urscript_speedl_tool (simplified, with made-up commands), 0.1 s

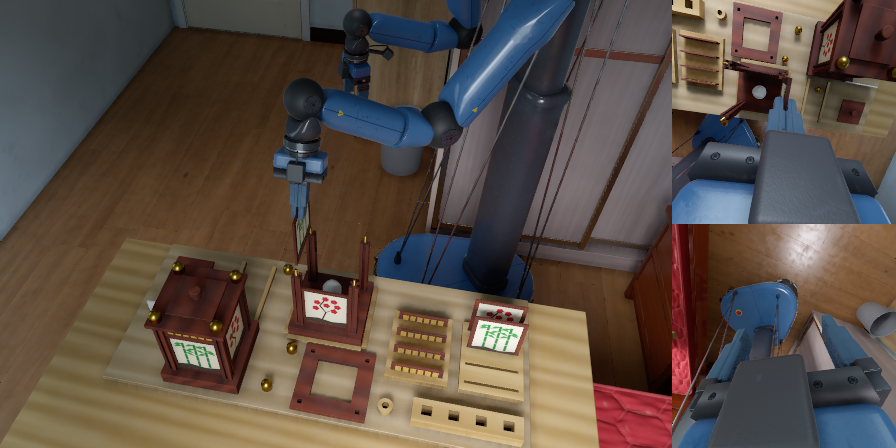R 52 957 1406, -1 100 0, -34 0 94, 94. L -75 822 819, -7 94 -34, -98 0 21, 4. Base. Camera 1940, 0 72 69, 100 0 0

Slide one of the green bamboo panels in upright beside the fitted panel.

right: speedl(in_tool([0.000, 0.000, 0.000, 0.00, 0.00, 0.00]), a=5)
right: rq_move(0)
left: speedl(in_tool([-0.020, -0.002, 0.045, 0.00, 0.00, 0.00]), a=5)
left: rq_move(255)
set_base([0.000, 0.000, 0.00])
